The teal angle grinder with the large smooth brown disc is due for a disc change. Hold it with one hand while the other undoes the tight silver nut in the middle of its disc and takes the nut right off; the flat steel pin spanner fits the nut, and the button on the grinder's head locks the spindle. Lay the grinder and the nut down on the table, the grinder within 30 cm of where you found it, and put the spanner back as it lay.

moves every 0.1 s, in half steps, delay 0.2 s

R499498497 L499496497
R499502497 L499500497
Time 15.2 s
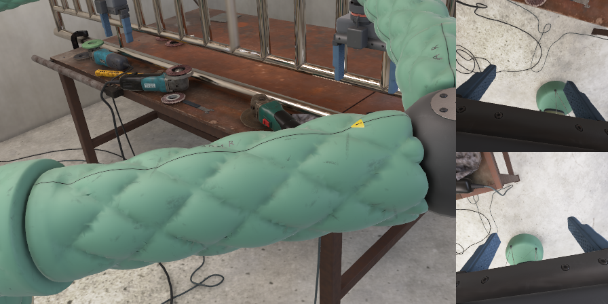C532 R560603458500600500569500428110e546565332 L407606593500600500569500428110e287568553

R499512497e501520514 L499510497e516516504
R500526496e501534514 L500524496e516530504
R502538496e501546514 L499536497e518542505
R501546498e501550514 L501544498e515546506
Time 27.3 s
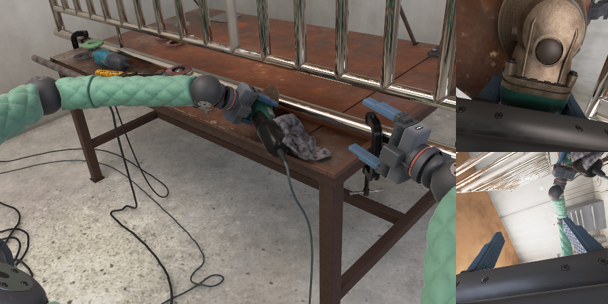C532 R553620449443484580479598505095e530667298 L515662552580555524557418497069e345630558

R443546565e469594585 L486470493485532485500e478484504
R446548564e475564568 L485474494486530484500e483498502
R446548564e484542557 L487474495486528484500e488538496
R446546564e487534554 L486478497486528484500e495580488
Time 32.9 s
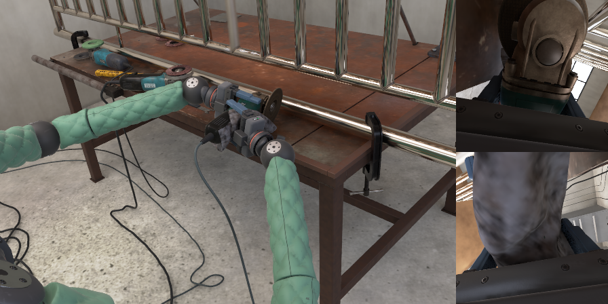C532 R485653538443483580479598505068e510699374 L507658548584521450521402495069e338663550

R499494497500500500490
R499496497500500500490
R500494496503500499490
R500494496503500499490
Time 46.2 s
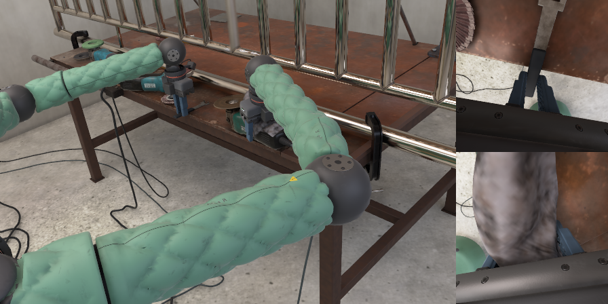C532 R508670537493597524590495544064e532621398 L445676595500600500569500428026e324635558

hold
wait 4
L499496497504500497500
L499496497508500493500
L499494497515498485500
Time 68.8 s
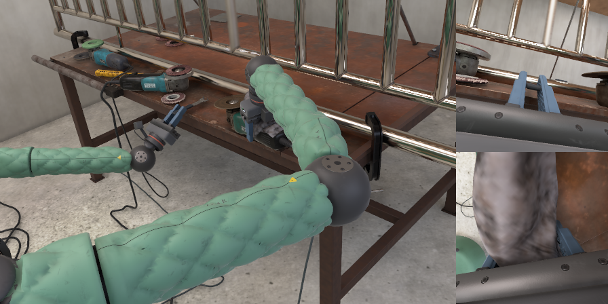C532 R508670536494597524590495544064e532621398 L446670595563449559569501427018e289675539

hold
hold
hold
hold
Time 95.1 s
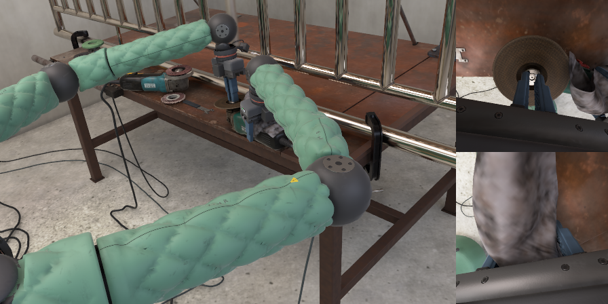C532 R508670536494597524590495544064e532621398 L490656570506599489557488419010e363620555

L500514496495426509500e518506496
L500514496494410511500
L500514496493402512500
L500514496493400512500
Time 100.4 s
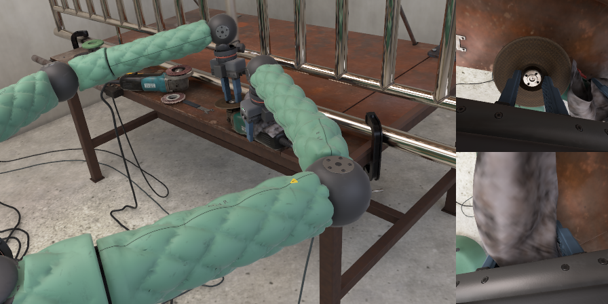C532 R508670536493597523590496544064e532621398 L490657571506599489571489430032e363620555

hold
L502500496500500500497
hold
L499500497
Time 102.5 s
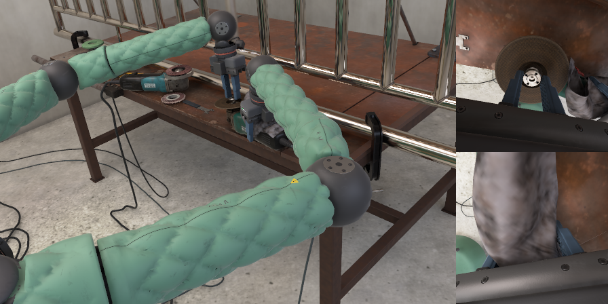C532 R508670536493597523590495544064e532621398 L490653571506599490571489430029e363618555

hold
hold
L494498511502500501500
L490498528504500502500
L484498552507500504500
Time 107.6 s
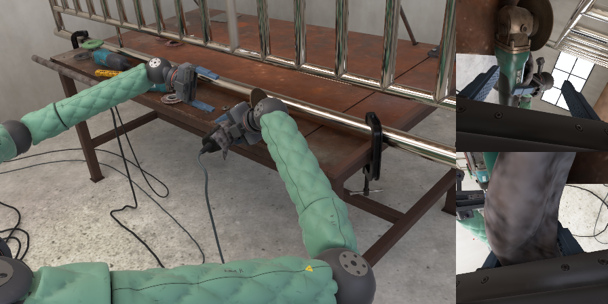C532 R481666540440546565538588473064e531660380 L478648566583521448522403495100e316662550

R502474496519508533500 L516500486
R507472495519506533500 L519500485
R508470493519506533500 L518500487e525504500
R508470493519506533500 L515500488
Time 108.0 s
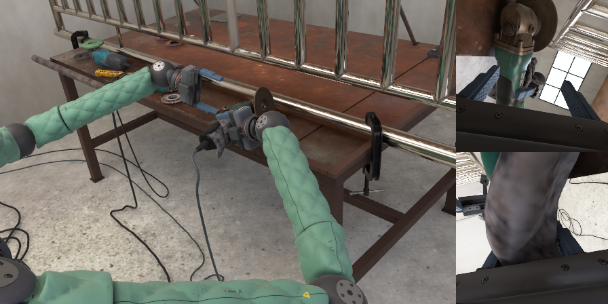C532 R482662540437525573518597482064e527673376 L482649564583521448521402495100e320663550

R506470492521506534500 L510498489
R508468493522506532500e449578502 L507498490
R509470491521504529500
R509470491517504527500
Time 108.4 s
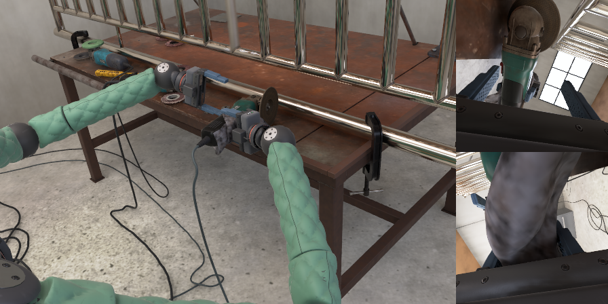C532 R484657539438501578495600495064e520687374 L484650562583521448521402495100e321663550

R506476494514504521500
R505482496511502513500 L499496497
R502486496508500506500
hold
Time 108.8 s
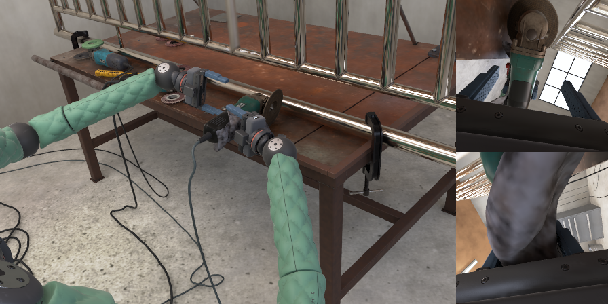C532 R486654538441485579480598503064e512697373 L484650562583521448521402495100e322663550

hold
hold
hold
hold
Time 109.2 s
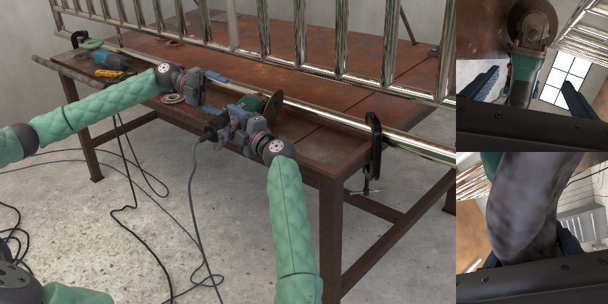C532 R486654538441484579479598503064e512698373 L485650562583521448521402495100e322663550

L502498496500500500494
L512502490499500502500
L524508481500502504500
L543516471500504504500
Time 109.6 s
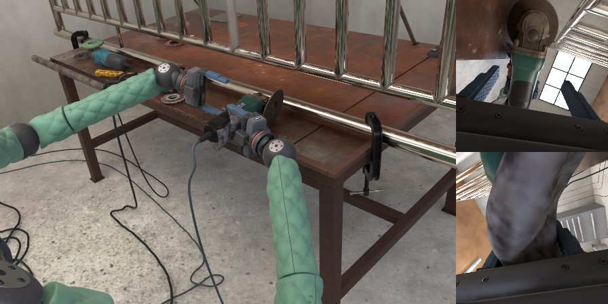C532 R486654538441484579479598503064e512698373 L486650561582521447522402495099e323663550

L556522462500504504500
L562524456e566512494
L559518457501500503500
L553512460
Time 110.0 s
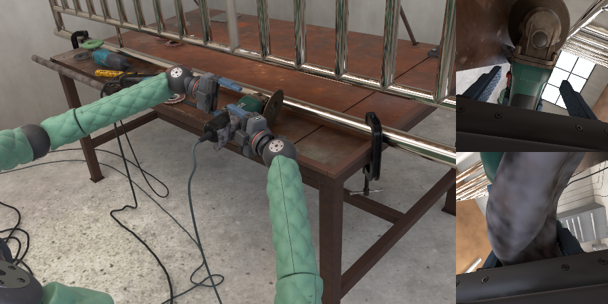C532 R486654538441484579479598504064e512698373 L497656554580523445525403495094e333665550

L542508468500500500500
L527504478
R498490499 L515502488
L506498492
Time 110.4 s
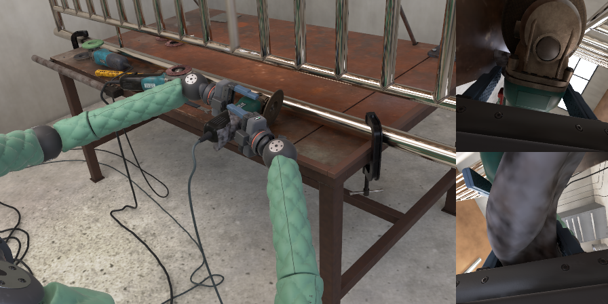C532 R486654538441484579479598503064e512698373 L506658548580524445525403495094e341666548

hold
hold
L499496497500500500460
L501496498500500500460
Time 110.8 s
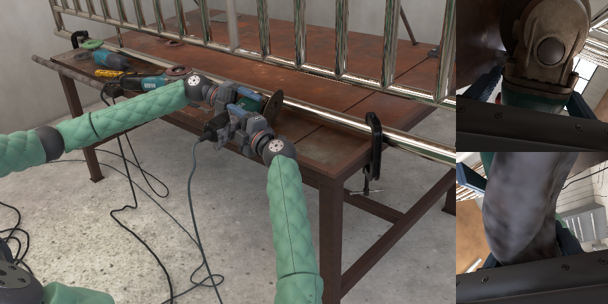C532 R486654538441484579479598503064e512698373 L507659547580524445525403495094e341667548

L501496498500500500460
R499490497 L499498497500500500460
L499498497500500500490
L499498497500500500490
L499498497500500500490
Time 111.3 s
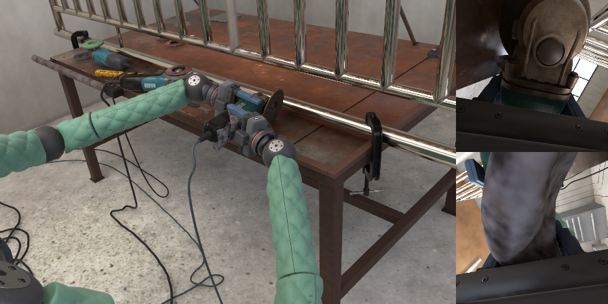C532 R486654538441485579479598503064e512697374 L507658547580523445525403495069e342667548

hold
hold
hold
hold
R499490497504500500531
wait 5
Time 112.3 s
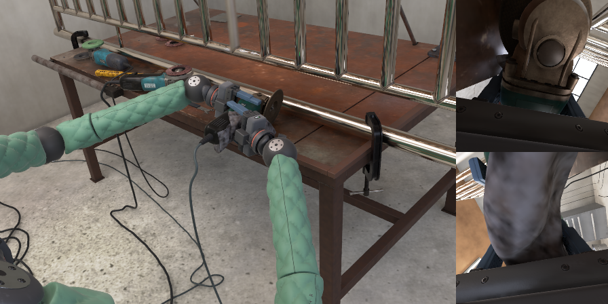C532 R486652538441484579479598504095e512698374 L507659547580522445522403494069e342668547

hold
hold
R500498496
R501498494
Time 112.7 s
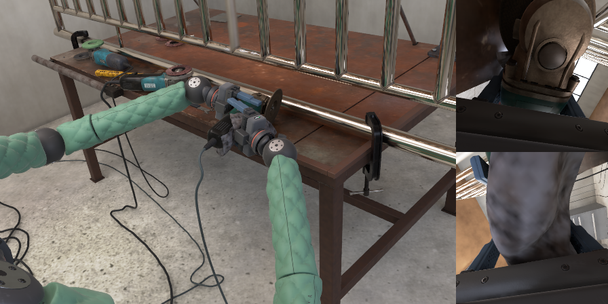C532 R486653538441483579479598505095e511698374 L507659547581522445523403494069e342668548

R507498488
R516500474 L498490499
R526504459
R537508447
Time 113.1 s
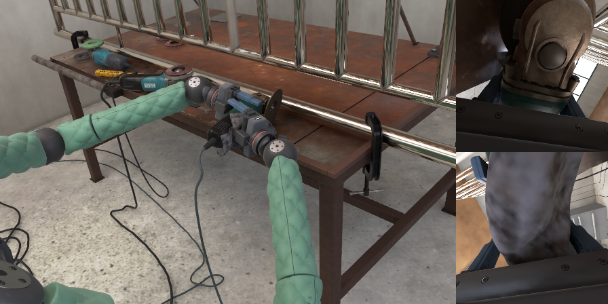C532 R487653537441483579479598505095e512699371 L507659547580522445523403494069e342668548

R547510437e506510451
R551510430e508508443
R555506421e506508438
R557502417e507506436 L496488498
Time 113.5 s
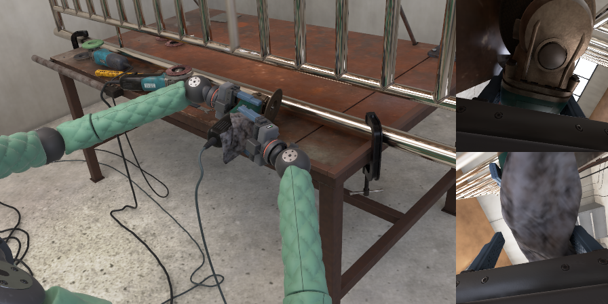C532 R495656525441483579479598505095e514700359 L507659547580523445524403494069e342667548

R555486418e509500439 L496480498
R553474417e512492439 L498466499
R551462416e516486440 L501450498500498500500
R549458415e515484442 L498436499
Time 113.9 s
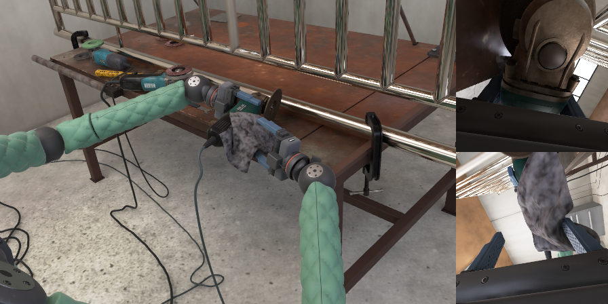C532 R508655507441483579479598505095e517699343 L507658547580523445525403495069e341666548

R549456415e514482444 L497430501499498497500
R548454417e513480446 L498432499
R548456417e510480447 L500438500499498497500
R548456417e509478448 L500438500499496497500
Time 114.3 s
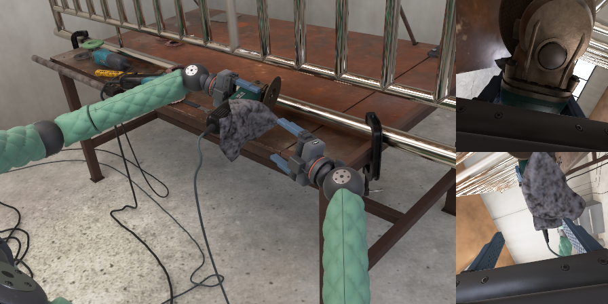C532 R519647489441483579479598505095e521694328 L507646547581522447523403495069e342661550

R548458417e508478450 L503444499499492497500
R549454415e508476450 L509452500500484500500
R548456417e506476454 L516466499499476502500
R549454415e496492464 L522476501499468502500
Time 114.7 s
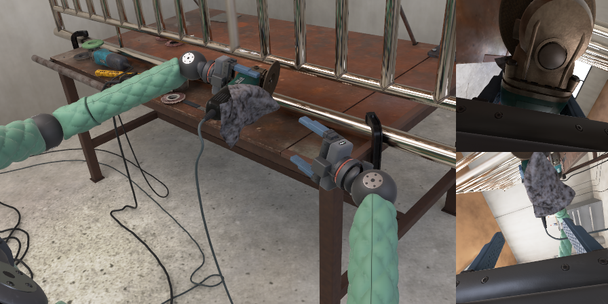C532 R530638471441483579479598505095e523688314 L508636547584521451522403496069e341656552

R548456417e491504475 L525484500501464503500
R548456417 L524484501501464503500
R546458422e496496478 L521484502499466502500
R538462432e491510495 L518482500499470502500
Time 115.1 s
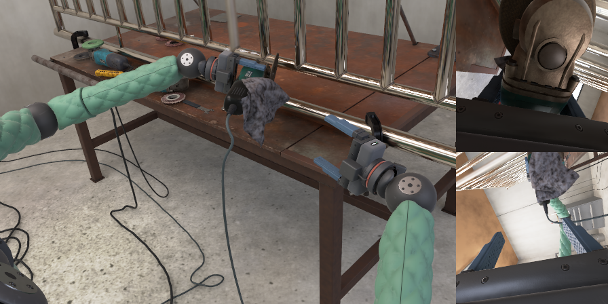C532 R541629453441483579479598505095e522685303 L514633548594523473524403501069e339644556

R534468439e495506497 L513484500499474502500
R534466441e499498493 L516488499499474502500e533524493
R535464437e496508503 L517492502499470502500e548570482
R531468446e498510508 L520492506497468501500
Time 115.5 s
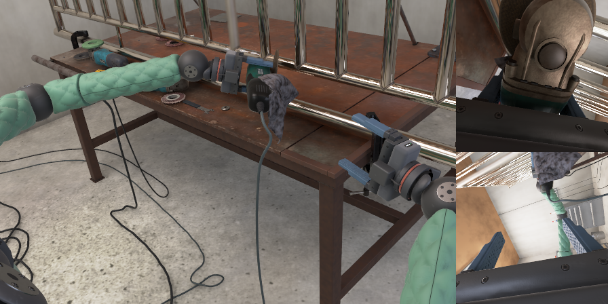C532 R551622438441483579479598505095e521685298 L519632548597524495525403506069e342638557

R524474458 L522494514496464503500
R512480473 L522494514496464503500
R502490488 L519494515497464501500
L518494517497462501500
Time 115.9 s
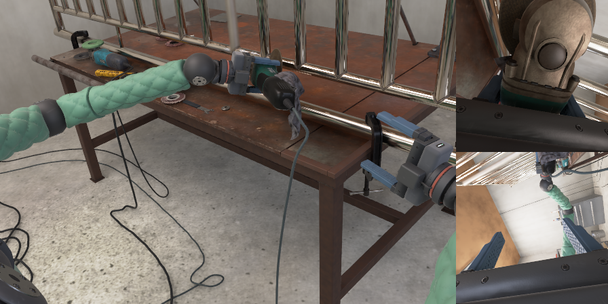C532 R557616427441483579479598505095e520685297 L524632551594527520525404512069e352651552

L518494517496462503500e571528472
L519496515496464503500e571520472
L518500514498466504500e569514473
L509512509496472507500e557508478
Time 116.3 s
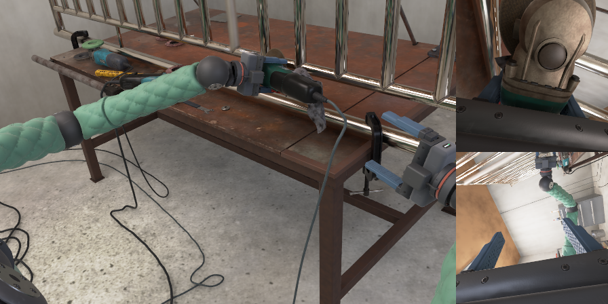C532 R558616426441483579479598505095e520685296 L529633555584529545522405520069e366657547

L498526504496482512500e535506485
L487542500495494518500e513506493
L477554497493504521500e495502502
L469556495492510528500e486498506
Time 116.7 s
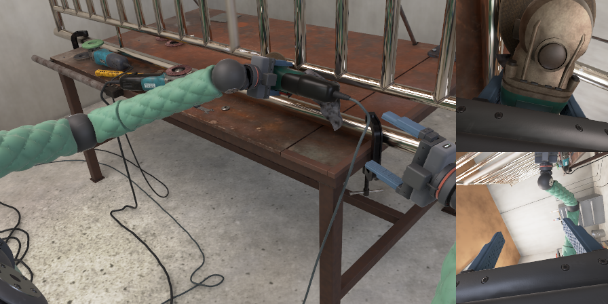C532 R558616427441483579479598505095e520685297 L531639556573536558526407525069e372658544

L464548490490512531500e487492507
L463540489489512533500e494484508
L464532490488510532500e498478508
L471524491488508532500e510480503
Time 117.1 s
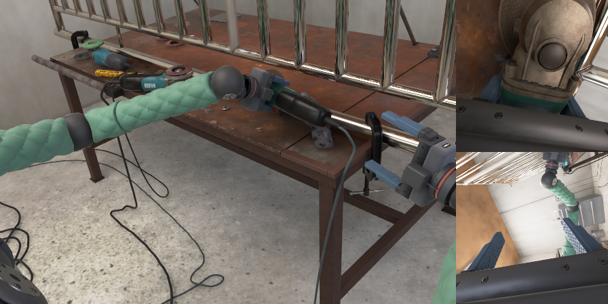C532 R558616426441483579479598505095e520685296 L525653555567554550548416527069e367656547

L476516494485506533500e526478498
R498496499 L480512496484502535500e537476495
L484504496484502535500e542474493
L484502496483502536500e550472490
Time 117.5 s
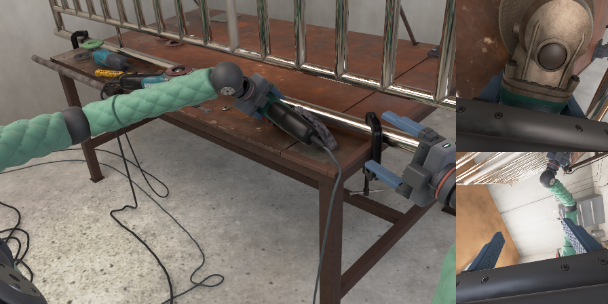C532 R558616426441483579479598505095e520685296 L520660554554573541567433532069e370651547

L483502498483502536500e551472489
L488502498483502536500e554462488
L488502501485502537500e555458486
L492502503485504537500e562460481
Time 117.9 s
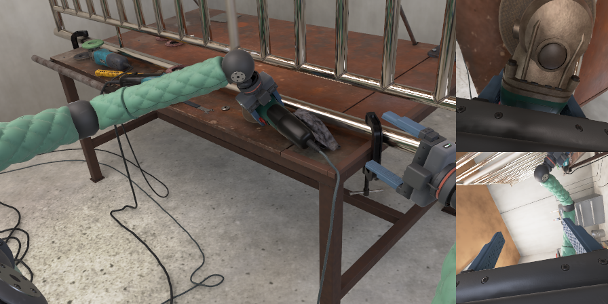C532 R558616427441483579479598505095e520685297 L518664554533589530580456542069e378645546

L494502503486504535500
L496502503487502534500
L496502503489502530500
L499498502491500522500
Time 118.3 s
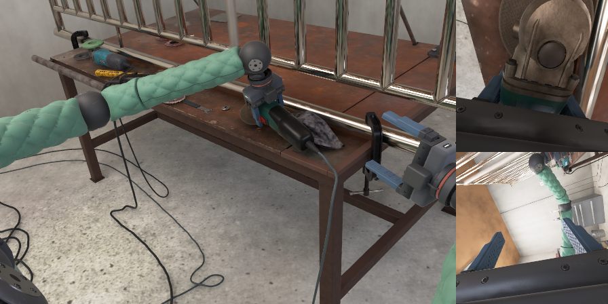C532 R558616426441483579479598505095e520685296 L517668555508598518588484545069e389639542

R496494500 L499498502493498514500
L499498502496498507500
L499496502501500503500
L499494502
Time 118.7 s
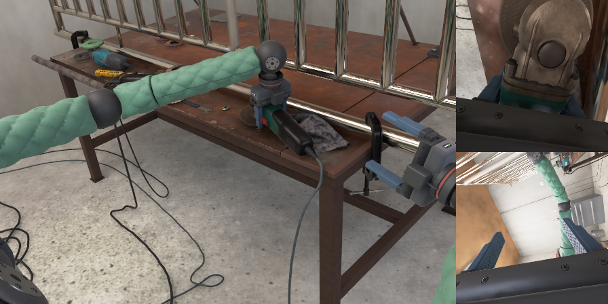C532 R558616427441483579479598505095e520685297 L517671556494599512589500546069e395637539

hold
hold
hold
L498490499
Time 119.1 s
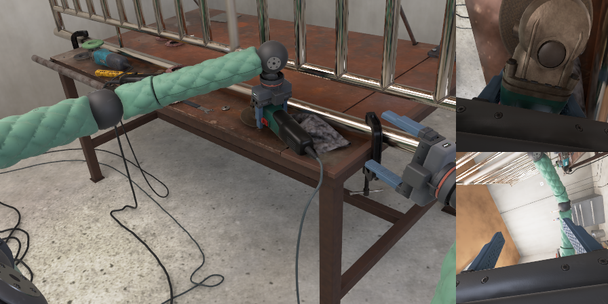C532 R558616427441483579479598505095e520685297 L517671556494599511589501545069e396638539

R496496498
hold
R496496500
R495496502
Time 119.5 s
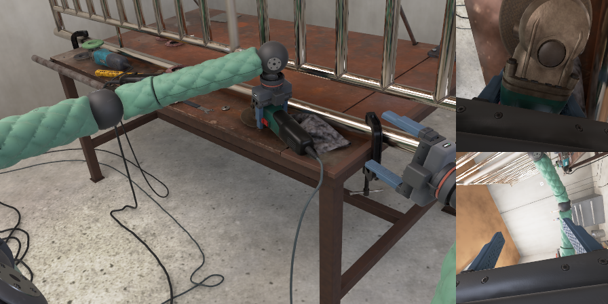C532 R558616426441483579479598505095e520685296 L517672556494599511589501545069e396638539

hold
hold
R496496498
hold
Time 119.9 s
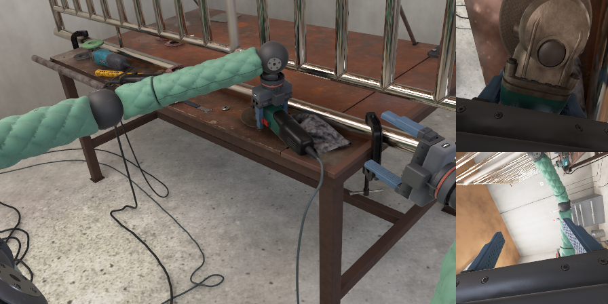C532 R557616427441483579479598505095e520685297 L517672556494599511589501546069e396638539

hold
hold
hold
hold
